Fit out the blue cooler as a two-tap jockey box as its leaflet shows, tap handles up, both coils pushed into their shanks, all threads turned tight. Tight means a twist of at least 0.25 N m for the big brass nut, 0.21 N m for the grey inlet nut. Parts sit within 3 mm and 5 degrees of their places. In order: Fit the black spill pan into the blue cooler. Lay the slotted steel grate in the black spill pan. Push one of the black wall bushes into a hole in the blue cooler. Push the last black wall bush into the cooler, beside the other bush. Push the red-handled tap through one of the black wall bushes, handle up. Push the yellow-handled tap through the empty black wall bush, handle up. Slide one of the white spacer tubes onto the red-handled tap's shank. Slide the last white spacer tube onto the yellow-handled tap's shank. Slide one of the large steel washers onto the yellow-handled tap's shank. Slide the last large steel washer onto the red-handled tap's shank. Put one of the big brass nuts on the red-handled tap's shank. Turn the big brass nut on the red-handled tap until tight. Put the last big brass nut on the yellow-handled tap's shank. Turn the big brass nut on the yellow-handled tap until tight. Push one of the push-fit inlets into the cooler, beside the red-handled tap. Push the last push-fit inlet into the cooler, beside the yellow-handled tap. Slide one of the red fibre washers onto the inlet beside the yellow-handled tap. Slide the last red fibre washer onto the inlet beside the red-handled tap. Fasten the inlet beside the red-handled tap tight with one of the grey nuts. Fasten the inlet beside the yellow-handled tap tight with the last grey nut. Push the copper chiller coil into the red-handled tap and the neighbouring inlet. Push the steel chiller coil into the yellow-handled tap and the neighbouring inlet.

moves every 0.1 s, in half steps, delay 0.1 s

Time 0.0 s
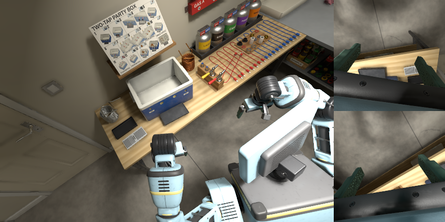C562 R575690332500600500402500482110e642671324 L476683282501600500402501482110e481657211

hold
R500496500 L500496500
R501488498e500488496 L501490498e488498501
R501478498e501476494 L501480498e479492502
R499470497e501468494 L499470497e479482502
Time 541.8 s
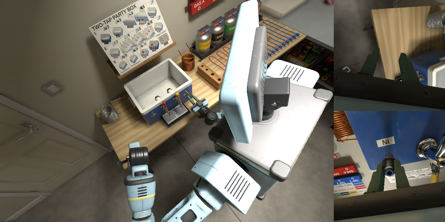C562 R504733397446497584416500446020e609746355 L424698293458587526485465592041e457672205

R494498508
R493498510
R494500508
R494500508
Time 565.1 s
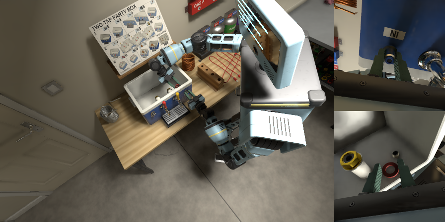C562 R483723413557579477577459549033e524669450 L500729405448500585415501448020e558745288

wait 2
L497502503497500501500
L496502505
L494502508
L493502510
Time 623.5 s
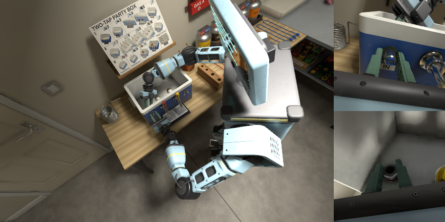C562 R431735377486574434571554545026e509686443 L440731369447501585582474551029e493713250

L501502498558498412500
L501500498558498412500
L500502500558498412500
L500500500558498412500
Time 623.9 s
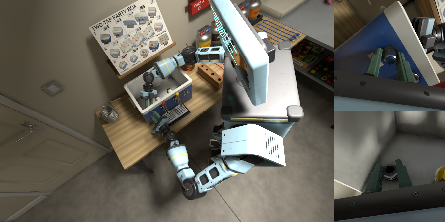C562 R431735377486574434571554545026e509686443 L440731369447501585548418531029e500721251

L502502501558498412500
L502500501558496412500
L500500500558496412500
L500500500558498412500
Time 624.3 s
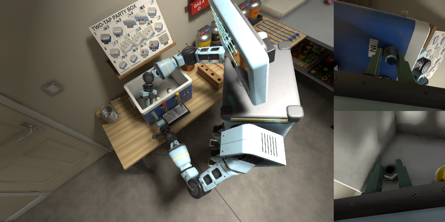C562 R431735377486574434571554545026e509686443 L441731369447501585476404486029e506726253

L500502500558498412500
L500502500557498414500
L500500500557498414500
L500500500558496412500
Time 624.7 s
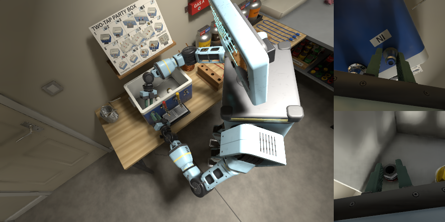C562 R431735377486574434571554545026e509686443 L440731369447501585425453454029e509729255

L502500501558496412500
L502502501558498412500
L500502500552498420500
L500500500541498435500
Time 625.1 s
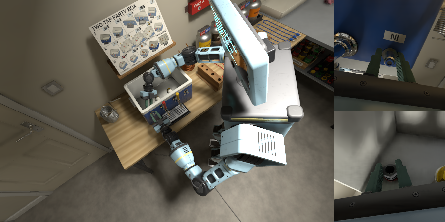C562 R431735377486574434571554545026e509686443 L441731369447501585417519448029e511731257

L500500500529498456500
L500500500514500480500
hold
hold
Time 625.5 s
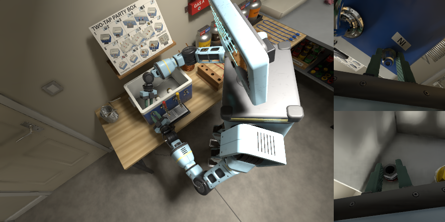C562 R431735377486574434571554545026e509686443 L440731369447501585427550454029e512731257

L500500500499500502471
hold
hold
hold
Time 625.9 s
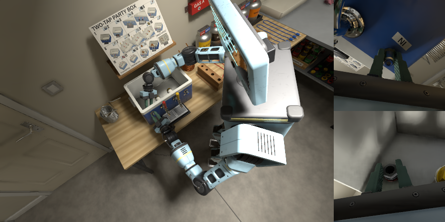C562 R431734377485574434571554545026e509686443 L441731369447501585426549454020e512731257

L500502500492500512500
R499500502502502501500 L500502500479500532500
L498500499463502556500
L498500499451502574500
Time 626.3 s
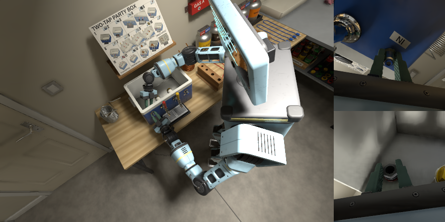C562 R431734377485574435571554545026e509686443 L440731369447501585418524448020e511731256

L500498500445502582500
R500500500 L502498501443502586500
L502498501442504588500
L504498502443504586500
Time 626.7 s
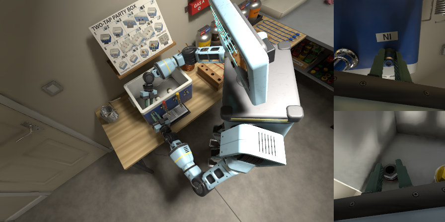C562 R431734377485574435571554545026e509686443 L440731369446501584427450454020e509729255

L505498504442504588500
L505500504442506588500e480482491
L506500505443506586500
R498502499 L506502505441506585500
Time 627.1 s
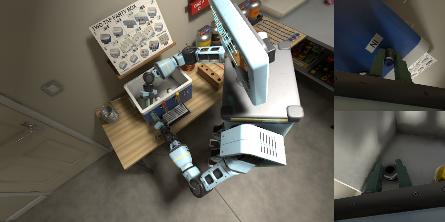C562 R431734377485574435571554545026e509686443 L439731369446500584478403486020e506726254

L506502505441506585500
L506504505441506585500
L506504505441506585500
L506506505439504586500
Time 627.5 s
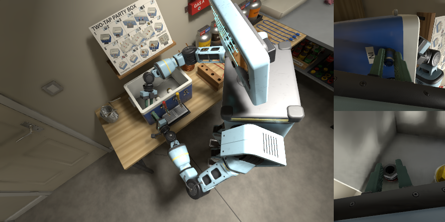C562 R431734377485574435571554545026e509686443 L440730369446500584549418531020e501721252

L506506505439504584500
L505508504439504584500
L503508503439504584500
L501508503439504584500
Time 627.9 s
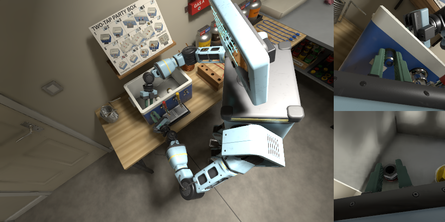C562 R431734377485574435571554545026e509686443 L440730369446499584582474551020e493713250

R498502499 L499508502439502584500e463456503
L499508502439500584500e465456504
L497508501439500586500e469460506
L496506500439500584500
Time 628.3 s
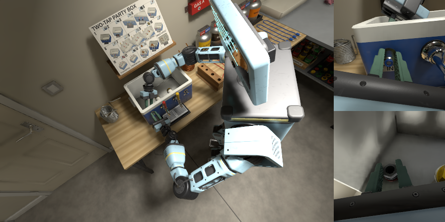C562 R431734377485574435571554545026e509686443 L441731369447499585574549546020e487705251

L494506499439500584500
R500502500 L494504499441500585500
L492502498440498587500
L492500498440498587500e476464513
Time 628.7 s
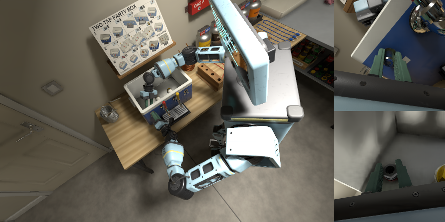C562 R431734377484574435571555545026e509686443 L442731370448501586524596514020e482698253

L492498498446498579500e478466514
R500502500 L490498498457498566500e483472512
L492496498473498545500
L492494498488498521500
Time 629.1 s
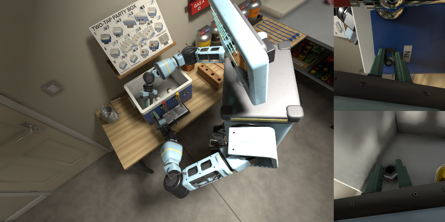C562 R431734377484574434571555545026e509686443 L442732369448502586474595483020e479693255

hold
L492494498
L492494498502496501500
hold
hold
L500500500500500500500
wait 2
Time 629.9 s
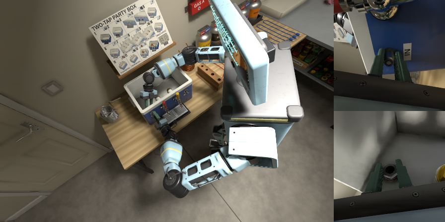C562 R431734377485574434571554545026e509686443 L442732369448502585473594481020e479693255

hold
L500500500500500500500
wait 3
L500500500500500500510
L500500500500500500509
L500500500
hold
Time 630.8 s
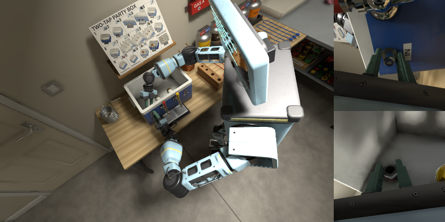C562 R431734377485574435571554545026e509686443 L442732369448502585472594481029e479693255

L498500499504498495500
L495498498518498475500
L492496498533498451500
L494496499548498429500
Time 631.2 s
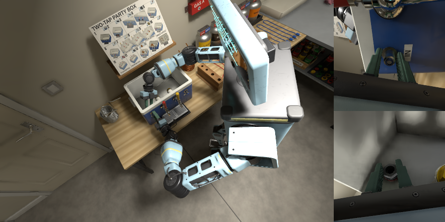C562 R431734377485574435571554545026e509686443 L441732369447501585491599493029e480695254

L500500500556498416500
L501502498559500410500
L501500498560500411500e519526491
L498500499561498409500
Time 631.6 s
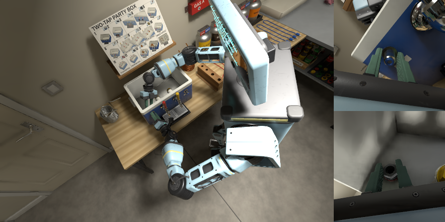C562 R431734377485574435571554545026e509686443 L441731369447501585559572536029e484701252

L500500500559498408500
L500502500559498408500
L500502500560498411500
L500502500561498409500
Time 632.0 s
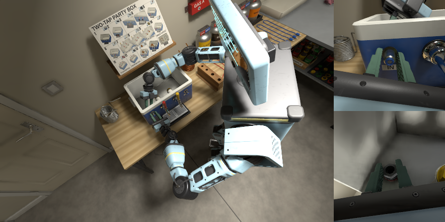C562 R431734377485574435571554545026e509686443 L440731369447501585584509553029e490708251

L500502500561498409500
L502500501561498409500
L503502499559498410500e532536502
L500502500559498410500
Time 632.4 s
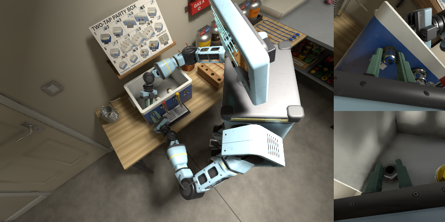C562 R431734377485574435571554545026e509686443 L441731369447501585563433540029e497717251

L500502500560498411500
L500502500561498409500
L502502501559498410500
L500500500559498410500
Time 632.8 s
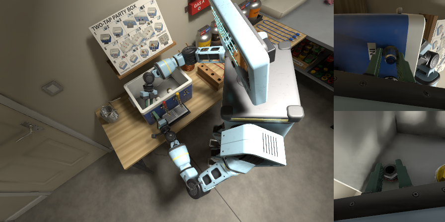C562 R431734377485574435571554545026e509686443 L441731369447501585501400502029e504724253

L500500500559498410500
L500502500559498410500
L500502500559496410500
L502502501559496410500
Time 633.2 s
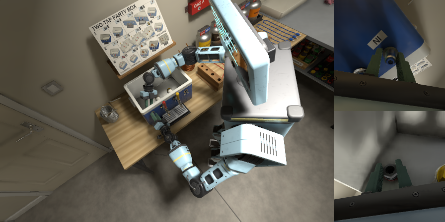C562 R431734377485574435571554545026e509686443 L440731369447501585439430463029e508728254

L502500501559498410500
L500502500559498410500
L500502500557498414500
L502502501548498428500
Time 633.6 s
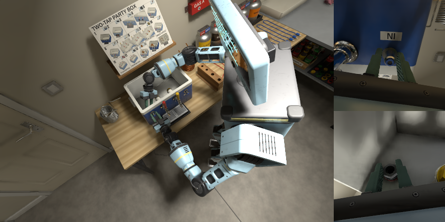C562 R431734377485574435571554545026e509686443 L441731369447501585416510447029e510730256

L500500500537498444500
L499500502519498469500
hold
L500500500500500500500
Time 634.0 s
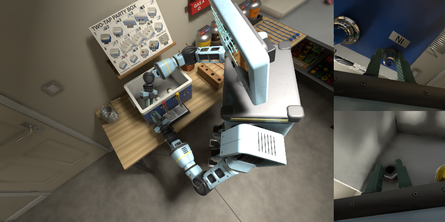C562 R431734377485574435571554545026e509686443 L441731369447501585420533449029e511731257

L498500499499500502471
hold
L500500500
hold
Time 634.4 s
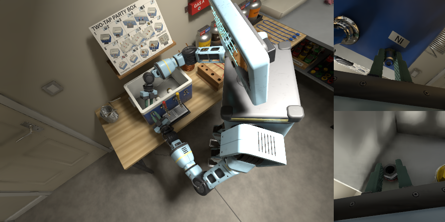C562 R431734377485574435571554545026e509686443 L440731369447501585420533449020e511731257

L502500501498502505500
L500500500485502524500
L500498500470502546500
L500498500456502568500
L502498501447504581500
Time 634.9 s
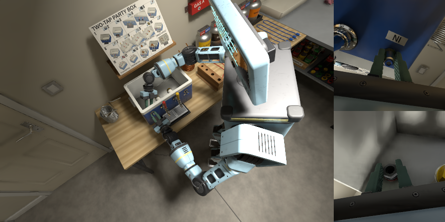C562 R431734377485574435571554545026e509686443 L440731369446501584416504446020e510730256

L502498501445504587500
L504498502442506588500
L505498504442506588500
R498502499 L505498504442506588500
